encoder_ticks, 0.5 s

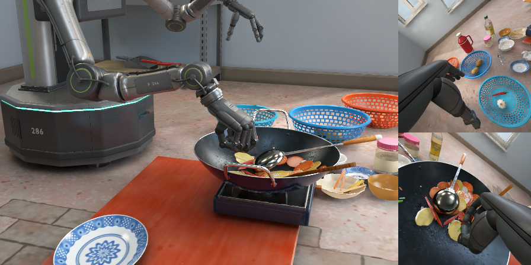R joints 25 20 78 16 -66 11, 727 -370 197, -1 4 -100, 99 -11 -1, 2, tips 21 40 128, 22 67 130, 8 53 76, -12 50 68, -26 49 62. L joints 14 53 121 45 -88 28, 566 451 421, 0 0 -100, -100 0 0, 114, tips 18 13 147, 25 -124 148, 5 -125 149, -15 -125 145, -33 -123 122. Torso joints 208. Camera 975 -1531 652, -28 91 -32, 96 30 0
2329,2271,2938,2227,1296,2171,2,21,40,128,22,67,130,8,53,76,-12,50,68,-26,49,62,2212,2653,3428,2565,1047,2371,114,18,13,147,25,-124,148,5,-125,149,-15,-125,145,-33,-123,122,208

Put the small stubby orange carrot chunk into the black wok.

2328,2240,2818,2207,1423,2144,0,21,44,127,22,64,128,8,53,76,-12,49,69,-25,49,62,2212,2654,3428,2565,1047,2371,114,18,13,147,25,-124,148,5,-125,149,-15,-125,145,-33,-123,122,208
